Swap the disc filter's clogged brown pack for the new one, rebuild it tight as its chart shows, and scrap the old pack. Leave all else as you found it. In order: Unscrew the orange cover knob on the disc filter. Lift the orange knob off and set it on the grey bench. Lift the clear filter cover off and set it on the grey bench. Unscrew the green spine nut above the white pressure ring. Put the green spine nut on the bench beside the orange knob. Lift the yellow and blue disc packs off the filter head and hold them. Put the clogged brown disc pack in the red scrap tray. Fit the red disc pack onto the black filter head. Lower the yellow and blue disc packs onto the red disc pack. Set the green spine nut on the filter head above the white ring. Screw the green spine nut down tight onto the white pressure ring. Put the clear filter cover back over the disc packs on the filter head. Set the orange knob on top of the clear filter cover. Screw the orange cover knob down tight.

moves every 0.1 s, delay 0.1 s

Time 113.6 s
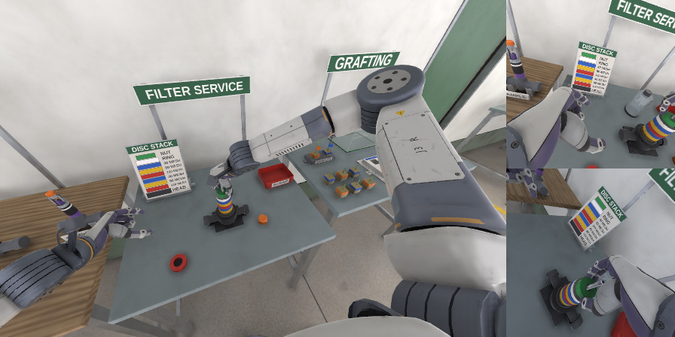C541 R474617354501600500416501554034t515522624i524572625m506571625r490540558l479539553e566527332 L418615321559564549564500423050t515498624i515408625m506457574r490460566l478461559e368583204

R500499498500472501500t502519495i499488497r500501499e513520504
R500499498499472501500t503519495l500501499e521542508
R500499498499469500500t503520495r500501499e523559509
R500499498499465500500t504522494i498487497m500488496r500501499l500501499e513563508
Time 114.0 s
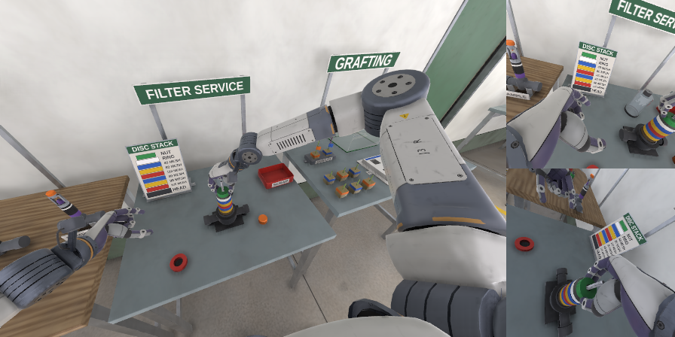C541 R474617355500600501403500524034t514522624i524571625m506571625r490541557l479540552e570534334 L418615321559564549564500423050t515498624i515408625m506457574r490460566l478461559e368583204

R501499498499461500500t503523494m500487496r500501499l500501499e502556506
R501499498498454499500i498486497r500502499
R501499498499447499500
R501499498499443499500
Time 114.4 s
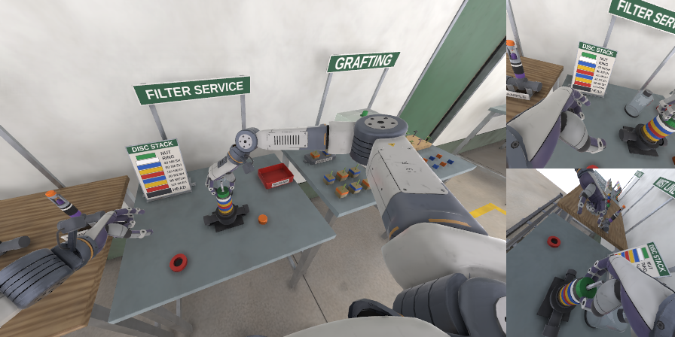C541 R473617355500600501403500474034t515522624i524572626m506571625r490542556l478542551e572554337 L418615321559564549564500423050t515498624i515408625m506457574r490460566l478461559e368583204

R501499498499441500500e448511505
R501498498499440499500
R502498498499439499500t503521495i498486497m500488496
R502498499499439499500e435498495
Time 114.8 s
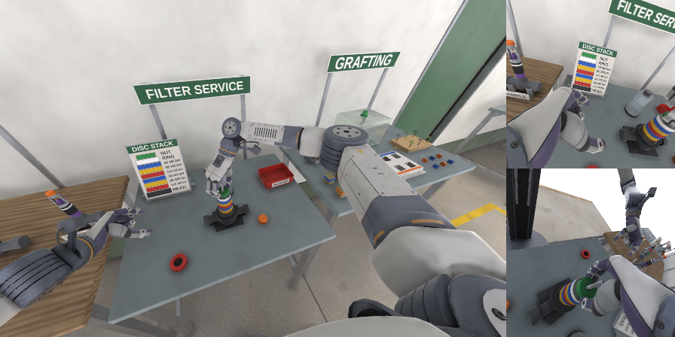C541 R473616355499600501447501415034t515522624i524572626m506571625r490543556l478542551e554560339 L418615321559564549564500423050t515498624i515408625m506457574r490460566l478461559e368583204

R502498499499439499500
R502498500500440499500t504521495i499488497
R502498500501440499500t504520495m500489496e457490488
R501498500501441499500i499489497e466483490
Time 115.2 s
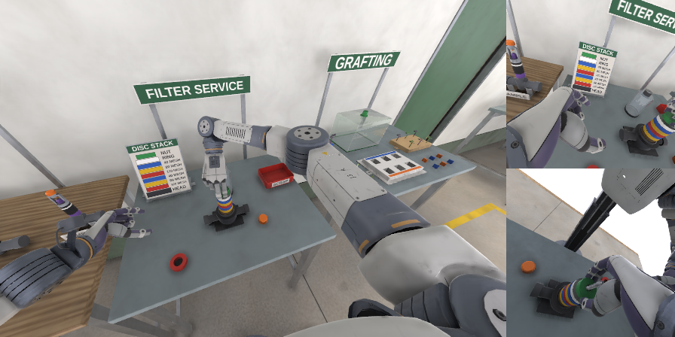C541 R473616354499600500533500405034t514521624i524571626m506570625r490543556l478542551e528559335 L419615321559564549564500423050t515498624i515408625m506457574r490460566l478461559e368583204

R501498501500443499500e477479491
R501498501500460499500 Le501504499
R501498501500481500500
hold
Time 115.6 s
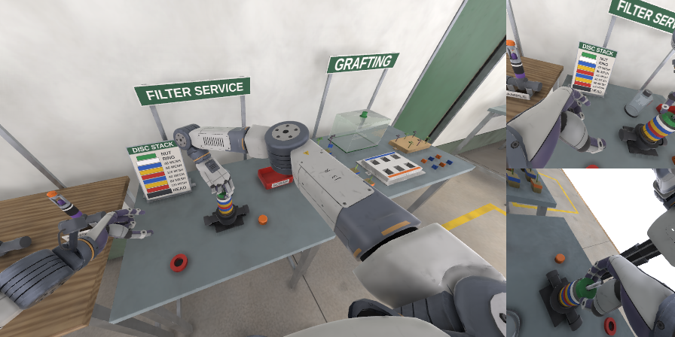C541 R473617354500600500581500441034t515521624i524571626m506570625r490543556l478542551e521555333 L418616321559564549564500423050t515498624i515408625m506457574r490460566l478461559e368584204

Rt504522495i498488497
R501498501
Rt502512498i499493499m500494499
R501498501500503500500t500501500i500499500m500499500
R501498501500509500500t500498500i500502500m500502500
